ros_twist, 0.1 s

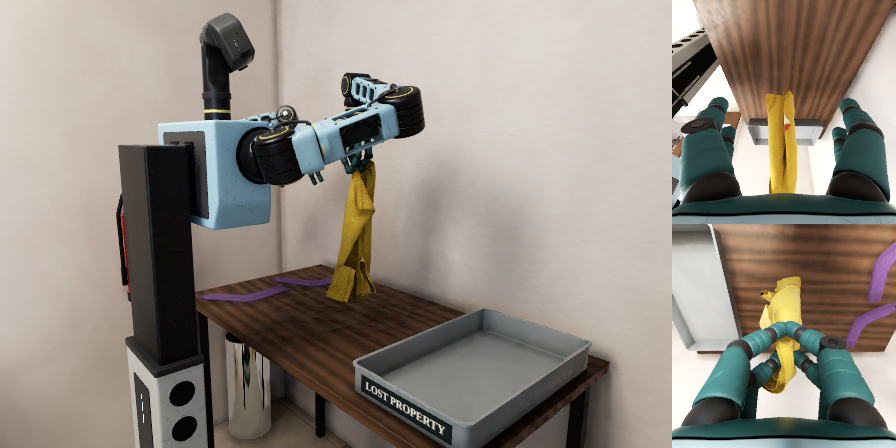R 428 -64 479, -1 0 -100, 0 100 0, 0, tips 19 -2 131, 19 7 133, -19 15 131, -19 -3 131. L 453 229 422, 0 -34 -94, 100 0 0, 112, tips 19 66 131, 19 -66 131, -19 -66 131, -19 66 131. Base. Camera -434 -1013 562, 63 75 -18, 77 -64 0

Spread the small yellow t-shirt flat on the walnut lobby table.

right_twist: {linear: {x: 0.000, y: 0.000, z: 0.000}, angular: {x: 0.00, y: 0.00, z: 0.00}}
right_gripper: {position: 0.000}
right_thumb: {thumb_x: 0.000, thumb_y: 0.000, thumb_z: 0.000}
right_index: {index_x: 0.000, index_y: 0.000, index_z: 0.000}
right_middle: {middle_x: 0.000, middle_y: 0.000, middle_z: 0.000}
right_ring: {ring_x: 0.000, ring_y: 0.000, ring_z: 0.000}
left_twist: {linear: {x: 0.000, y: 0.000, z: 0.000}, angular: {x: 0.00, y: 0.00, z: 0.00}}
left_gripper: {position: 0.112}
left_thumb: {thumb_x: 0.000, thumb_y: 0.000, thumb_z: 0.000}
left_index: {index_x: 0.000, index_y: 0.000, index_z: 0.000}
left_middle: {middle_x: 0.000, middle_y: 0.000, middle_z: 0.000}
left_ring: {ring_x: 0.000, ring_y: 0.000, ring_z: 0.000}
cmd_vel: {linear: {x: 0.000, y: 0.000}, angular: {z: 0.00}}
